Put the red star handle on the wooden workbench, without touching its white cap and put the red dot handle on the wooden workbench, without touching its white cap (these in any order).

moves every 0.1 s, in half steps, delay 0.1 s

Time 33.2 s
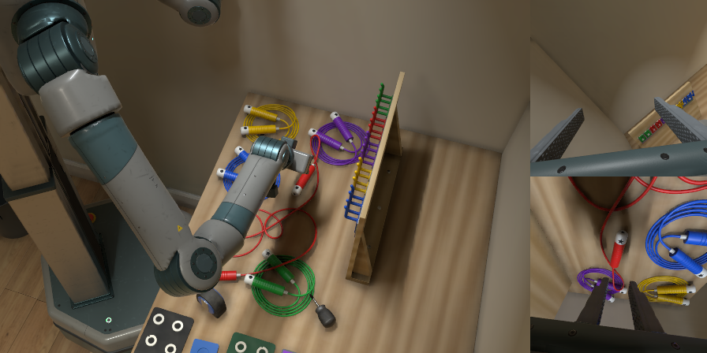C556 R523828490528581552408508538036e468762379 L517697525584529454445541427128e460761559

hold
hold
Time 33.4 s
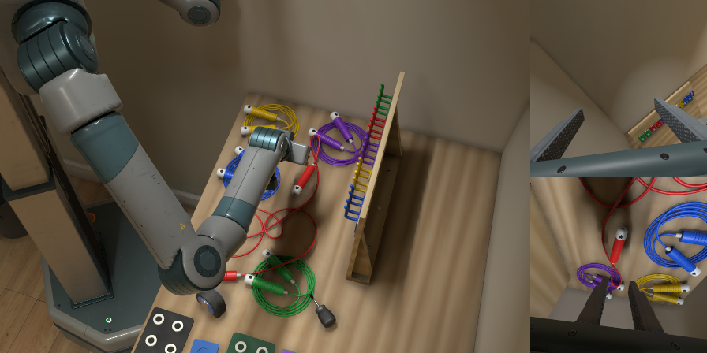C556 R522825490528582550407510536036e469761379 L518697525584529454445541427128e460761559

R496494500
hold
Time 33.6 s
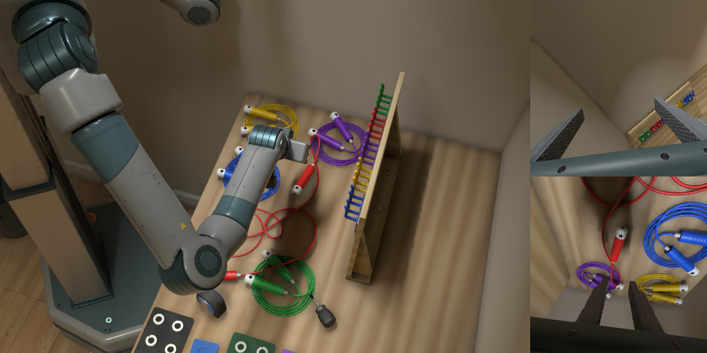C556 R522825490528582550407510536036e469761379 L517697525584530454445541427128e460761559

hold
hold
